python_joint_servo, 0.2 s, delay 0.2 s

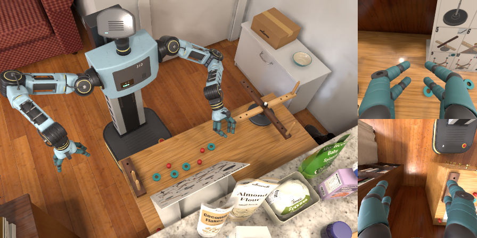R joints 35 119 -29 122 115 -85 -75, 322 -427 931, 0 0 -100, 0 100 0, 112, tips 19 -66 131, 19 66 131, -19 66 131, -19 -66 131. L joints 31 56 -32 121 37 -73 132, 560 260 854, 71 -3 -70, -4 -100 0, 27, tips 19 22 131, 19 -22 131, -19 -21 131, -19 21 131. Torso joints 567. Base. Camera 1011 -355 2087, -44 31 -84, 56 83 2
right.servo_j([0.604, 2.081, -0.513, 2.135, 2.002, -1.476, -1.302])
right.gripper.move(0.112)
right.move_thumb(0.019, -0.066, 0.131)
right.move_index(0.019, 0.066, 0.131)
right.move_middle(-0.019, 0.066, 0.131)
right.move_ring(-0.019, -0.066, 0.131)
left.servo_j([0.548, 0.980, -0.551, 2.106, 0.640, -1.283, 2.310])
left.gripper.move(0.027)
left.move_thumb(0.019, 0.022, 0.131)
left.move_index(0.019, -0.022, 0.131)
left.move_middle(-0.019, -0.021, 0.131)
left.move_ring(-0.019, 0.021, 0.131)
torso.move(0.567)
base.move(0.000, 0.000, 0.000)

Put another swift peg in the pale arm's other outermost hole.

left.servo_j([0.606, 0.835, -0.683, 2.169, 0.655, -1.276, 2.172])
left.move_thumb(0.019, 0.021, 0.131)
left.move_index(0.019, -0.021, 0.131)
